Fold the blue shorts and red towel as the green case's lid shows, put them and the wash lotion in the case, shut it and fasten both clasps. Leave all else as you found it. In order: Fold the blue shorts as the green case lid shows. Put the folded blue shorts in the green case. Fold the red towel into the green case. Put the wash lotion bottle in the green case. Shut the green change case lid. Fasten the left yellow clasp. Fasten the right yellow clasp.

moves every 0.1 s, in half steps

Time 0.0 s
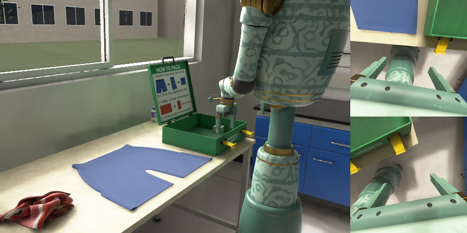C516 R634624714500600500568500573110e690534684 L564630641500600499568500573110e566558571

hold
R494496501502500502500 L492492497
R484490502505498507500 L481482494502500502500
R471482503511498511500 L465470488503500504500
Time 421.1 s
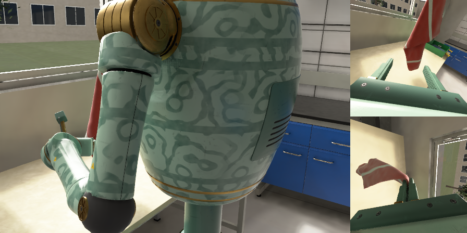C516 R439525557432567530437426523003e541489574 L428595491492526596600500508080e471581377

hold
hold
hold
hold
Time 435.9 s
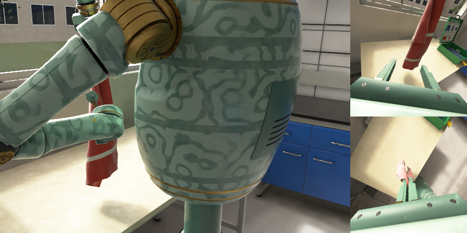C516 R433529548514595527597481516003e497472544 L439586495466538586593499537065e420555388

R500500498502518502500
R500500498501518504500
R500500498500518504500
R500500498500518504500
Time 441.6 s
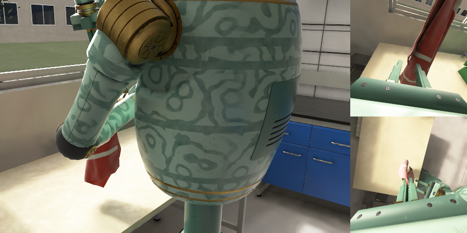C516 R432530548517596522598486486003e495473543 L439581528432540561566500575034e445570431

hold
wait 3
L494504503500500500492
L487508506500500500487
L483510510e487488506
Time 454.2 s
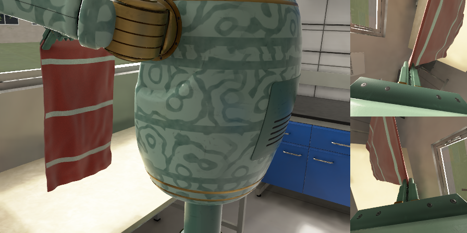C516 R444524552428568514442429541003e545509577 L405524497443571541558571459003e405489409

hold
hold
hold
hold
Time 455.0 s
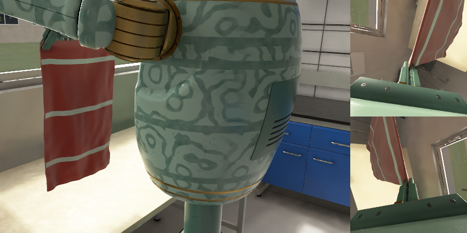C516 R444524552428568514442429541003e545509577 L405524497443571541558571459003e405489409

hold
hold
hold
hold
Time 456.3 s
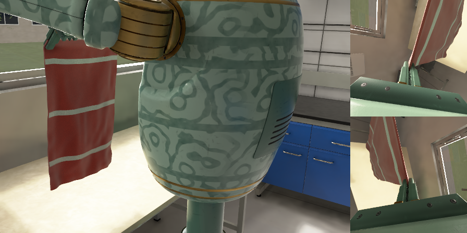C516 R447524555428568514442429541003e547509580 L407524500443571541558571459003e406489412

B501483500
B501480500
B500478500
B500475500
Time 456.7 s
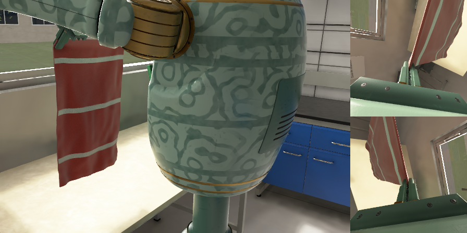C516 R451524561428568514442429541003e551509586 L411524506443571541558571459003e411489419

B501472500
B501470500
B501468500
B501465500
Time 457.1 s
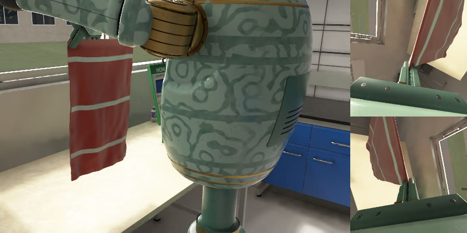C516 R458524571428568514442429541003e558509597 L419524517443571541558571459003e418489429

B501462500
B501460500
B501459501
B501457501
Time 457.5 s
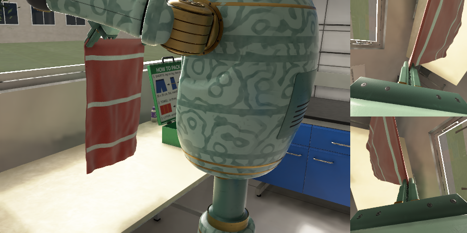C516 R469524587428568514442429541003e568509611 L429524532443571541558571459003e428489443

B501454500
B501452500
B501451500
B501450500
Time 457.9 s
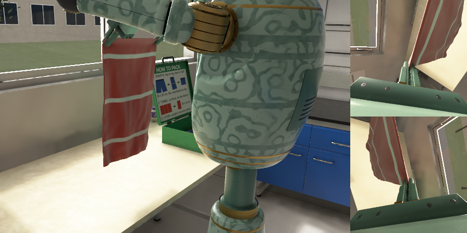C516 R480524604428568514442429541003e579509627 L441524549443571541558571459003e439489460

B501449500
B501447500
B501446500
B501445500
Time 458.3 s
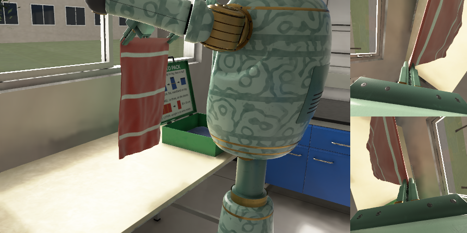C516 R493524623428568514442429541003e592509646 L454524568443571541558571459003e452489478

B501444500
B501443500
B501443500
B501443501
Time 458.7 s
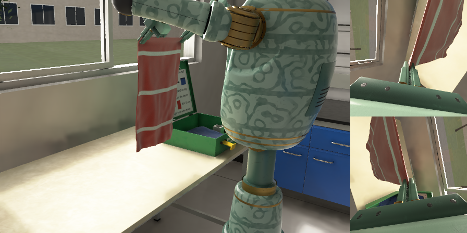C516 R505524640428568514442429541003e606509666 L466524585443571541558571459003e465489498

B502443501
B502443500
B501442500
B501442500
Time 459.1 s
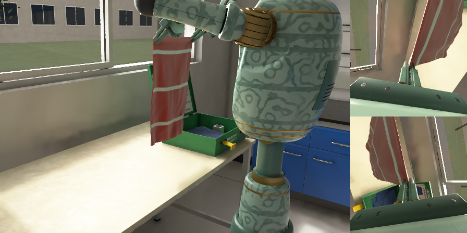C516 R520524663428568514442429541003e619509686 L481524608443571541558571459003e479489518

B501443500
B501444500
B501445500
B501445500
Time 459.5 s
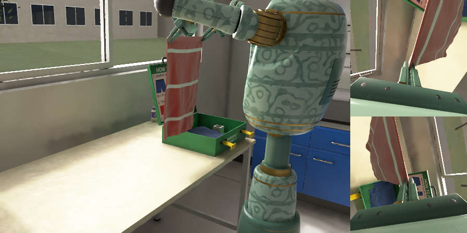C516 R532524681428568514442429541003e633509706 L493524626443571541558571459003e493489538

B501446500
B501448500
B501449500
B502450500
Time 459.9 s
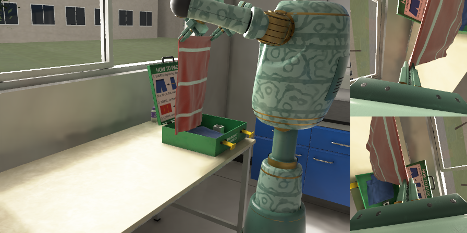C516 R547524701428568514442429541003e646509725 L508524647443571541558571459003e506489557

B502451501
B501453501
B501455500
B501457500
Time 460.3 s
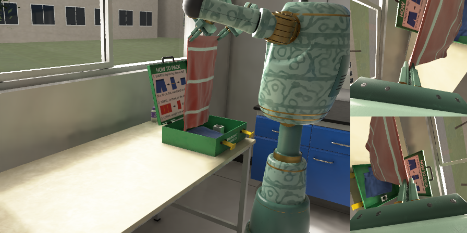C516 R558524718428568514442429541003e657509742 L519524663443571541558571459003e517489574

B501459500
B500461500
B500463500
B501465500
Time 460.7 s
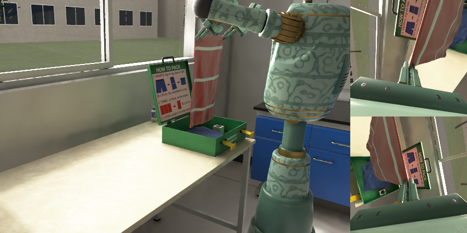C516 R567524731428568514442429541003e666509756 L528524676443571541558571459003e527489587

B501468500
B501471500
B501473500
B500475500
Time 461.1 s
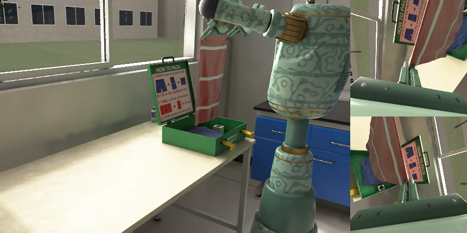C516 R574524742428568514442429541003e673509766 L535524687443571541558571459003e534489598

B500478500
B500481500
B501484500
B501487500
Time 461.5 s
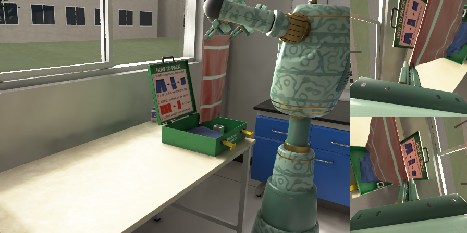C516 R578524748427567514442429541003e678509773 L539524693443571541558571459003e539489605

B500490500
B500493500
B500495500
hold
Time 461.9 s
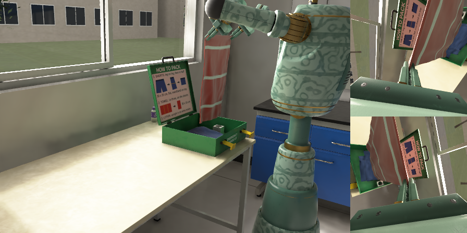C516 R580524750428568514442429541003e680509776 L541524695443571541558571459003e540489608

hold
hold
hold
hold
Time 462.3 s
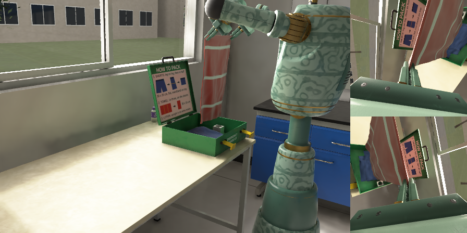C516 R580524750428568514442429541003e680509776 L541524695443571541558571459003e541489608

hold
hold
hold
hold
hold
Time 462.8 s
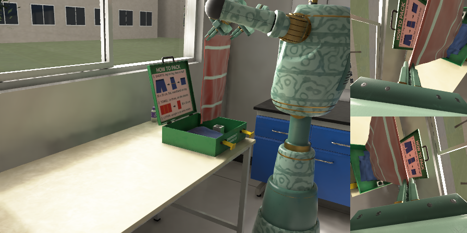C516 R580524750428568514442429541003e680509776 L541524695443571541558571459003e541489608

hold
hold
hold
hold
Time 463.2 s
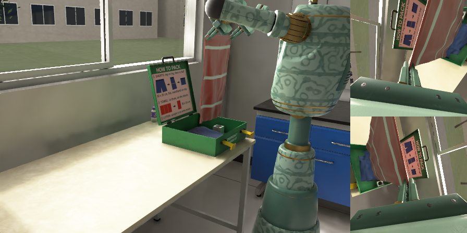C516 R580524750428568514442429541003e680509776 L541524695443571541558571459003e541489608

hold
hold
hold
R493498505 L493500505
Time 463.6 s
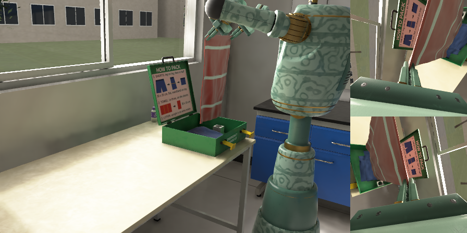C516 R580524750428568514442429541003e680509776 L541524695443571541558571459003e541489608

R483498510498500498500 L483500510498500498500
R472500517497500496500 L472500517497500496500
R463500522497500496500 L463498522497500496500
R461498523497500496500 L459498525497500496500
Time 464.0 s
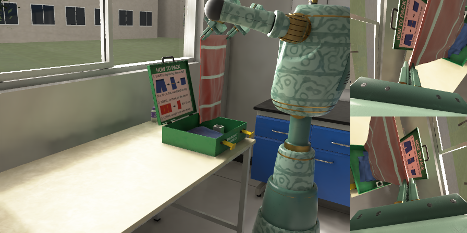C516 R574524754429570512440432542003e675509776 L535524699444573539560568458003e540490610

R461498523497500496500 L461498525497502496500
R461498523497500496500 L463500526497502496500
R461498523497500496500 L461500525497500494500
R461498525497500496500 L461498525497500494500
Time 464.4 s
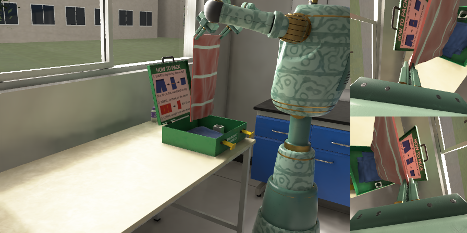C516 R564524760433573510437436545003e668509774 L525524705448577537563564456003e541492614

R461498525497500496500 L461498525497500496500
R461496523497500494500 L461500525497502496500
R461496523497500494500 L461498523497502496500
R461498521497500496500 L463498524497500496500
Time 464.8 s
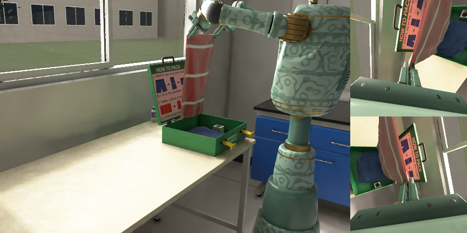C516 R556524765436577507434441546003e659508772 L517524710451580535565560453003e542494619

R461498523497502496500 L463498526497500496500
R463498524497502496500 L461498525497500496500
R463498524499500496500 L463498526497500496500
R470498518499500496500 L469498520497500496500
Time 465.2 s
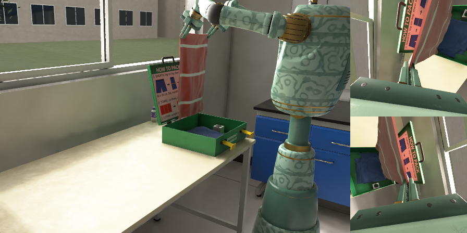C516 R547524770439579506432445548003e650506768 L508524716455583532568556452003e544494627

R478498513 L478498515
R489496507
L500498500500500500500
R502496498500500500500 L502498498
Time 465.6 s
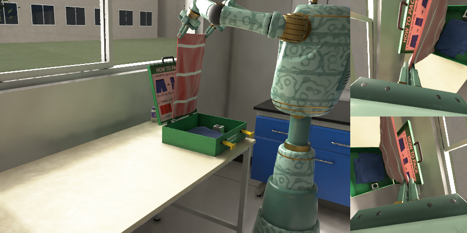C516 R545524771440580506432445548003e647505766 L506524717455584532568555451003e546495631

hold
R500500498
R500506498e498510500 L502506500e500514502
R502520498e496532498 L502520498e500536504
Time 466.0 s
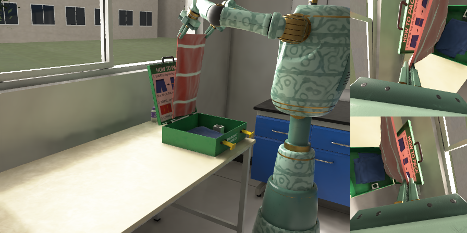C516 R545525771440580506432445549003e646506766 L506525717455584532568555451003e546495631

R502536498498500500500e494550499 L500536498e498556504
R500550500e492562499 L500548500e497568506
R500556500e494566499 L500556502e497572506
R502556500e496562501 L500556500e495570505
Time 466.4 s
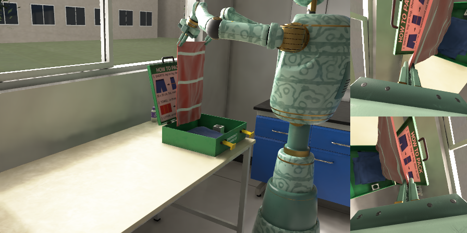C516 R545536771440580505432446549003e645519765 L506536717455584532568555451003e545509632

R502548498e496556501 L502548498e496562503
R502542498e494554499 L502544498e498558504
R502536498e494546499 L502536498e498550504
R500528500e496538500 L502528498e500542504
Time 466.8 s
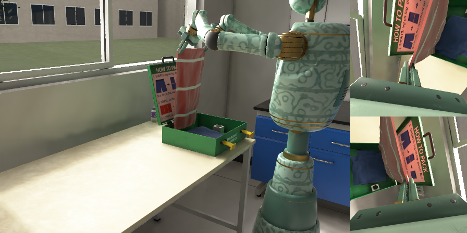C516 R545545771440580505432446549003e645530765 L506545717455584532568555451003e544522633

R502516500e494530499 L502516498e499534506
R502504498 Le501520508
hold
hold
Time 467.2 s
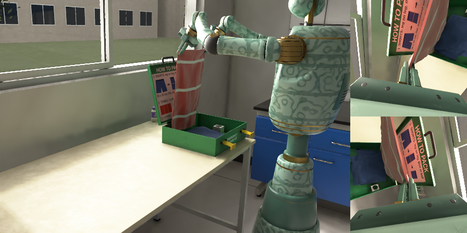C516 R545546771440580505432446549003e644534765 L506546717455584532568555451003e544526634

hold
hold
hold
hold
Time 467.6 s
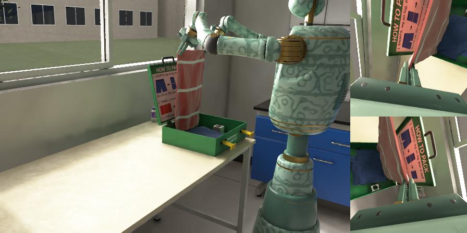C516 R545546771440580505432446549003e644534765 L506547717455584532568555451003e544526634

hold
hold
hold
hold
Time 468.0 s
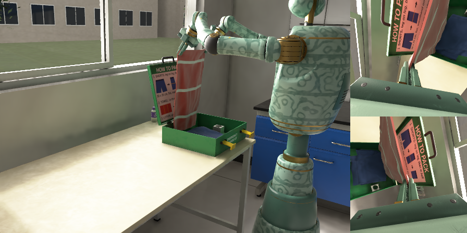C516 R545546771440580505432446549003e644534765 L506547717455584532568555451003e544526634

hold
hold
hold
hold
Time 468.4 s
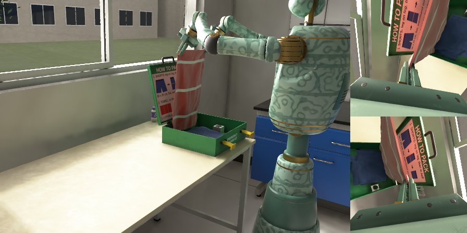C516 R545546771440580505432446549003e644534765 L506547717455584532568555451003e544526634

hold
hold
hold
hold
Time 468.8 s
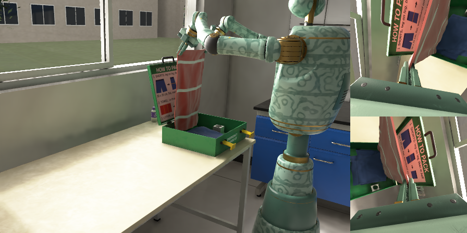C516 R545546771440580505432446549003e644534765 L506547717455584532568555451003e544526634

hold
hold
hold
hold
